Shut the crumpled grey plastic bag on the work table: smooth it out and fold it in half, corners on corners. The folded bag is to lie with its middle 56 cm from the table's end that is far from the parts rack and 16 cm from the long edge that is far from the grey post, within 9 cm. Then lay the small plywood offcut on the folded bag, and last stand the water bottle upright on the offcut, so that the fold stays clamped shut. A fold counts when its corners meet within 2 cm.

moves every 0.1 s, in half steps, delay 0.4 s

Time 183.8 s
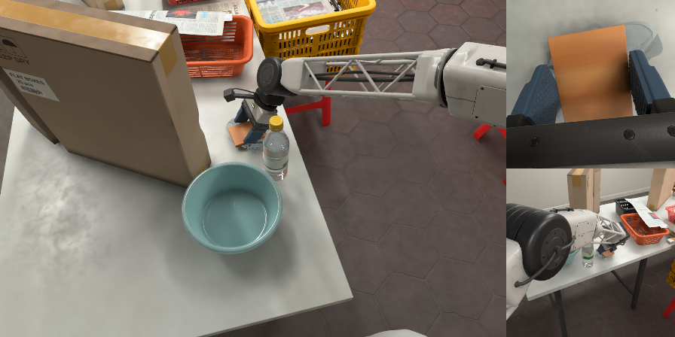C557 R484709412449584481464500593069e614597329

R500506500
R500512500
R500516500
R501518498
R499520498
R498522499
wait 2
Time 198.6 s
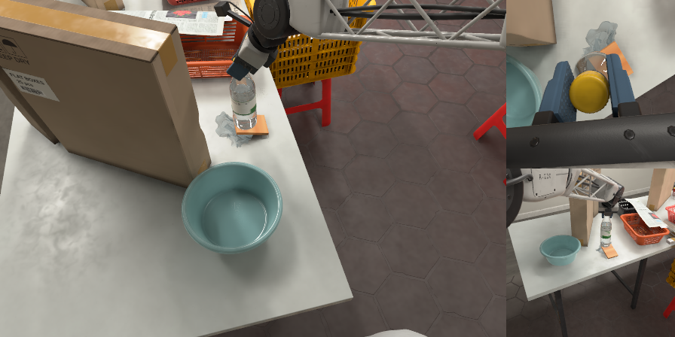C557 R480652416446583514525500597031e622568314

hold
hold
R521498471
R543502442
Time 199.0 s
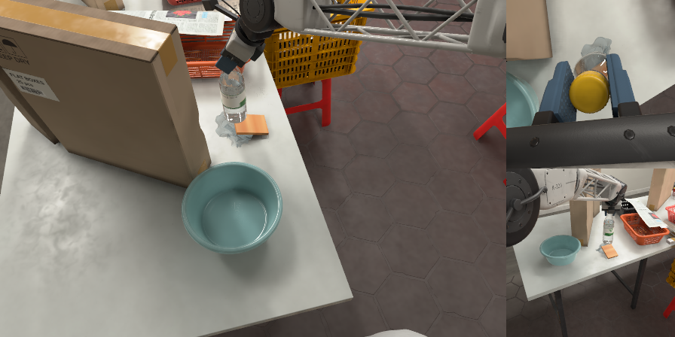C557 R476652420445583514525500597031e620571316

R552500426
R554504427
R551502428
R551502428
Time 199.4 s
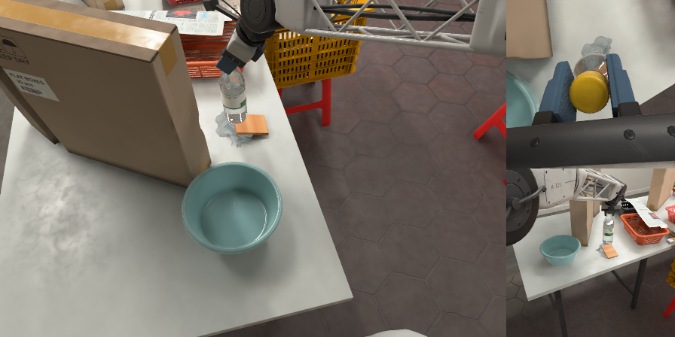C557 R478652416445582514525500597031e623566312

R551506428
R551504430
R547508435
R540514443
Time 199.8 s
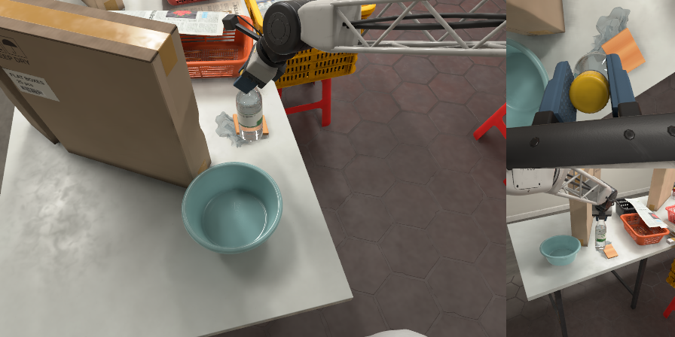C557 R489653401445582514525500597031e632554302

R528524463
R515530479e507506492
R507534492
R503538497
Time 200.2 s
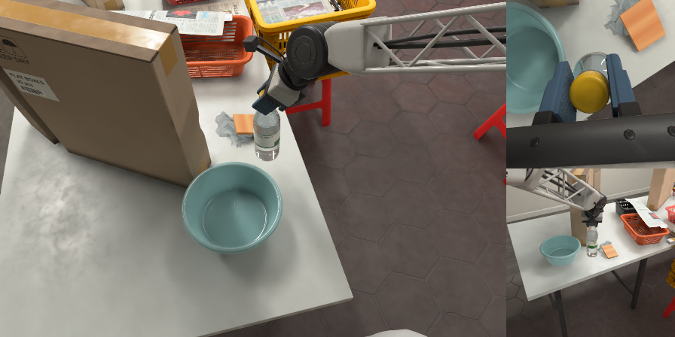C557 R499655386445582514525500597031e640545294

R500534500
R500522500
R500514500
R500512500
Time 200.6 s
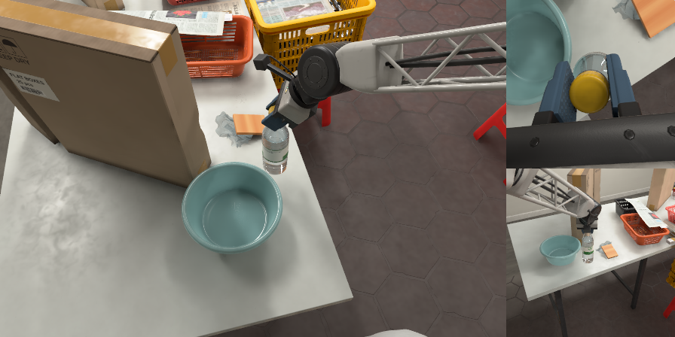C557 R502662382445583514525500597031e640547293

hold
hold
R500502500500500500540
R500502500500500500540
